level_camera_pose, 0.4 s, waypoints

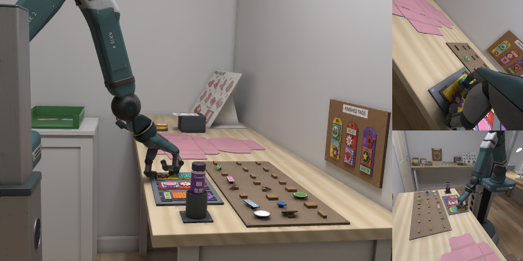R -78 344 1190, -1 100 3, 91 -1 42, 20, tips 17 23 106, 17 71 108, 6 44 71. Base. Camera 343, 1 17 99, 100 -4 0
R480586547499600503591499542020t500500500i500500500m500500500 B500500500

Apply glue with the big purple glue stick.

R480585547499600503591499542020m500500503
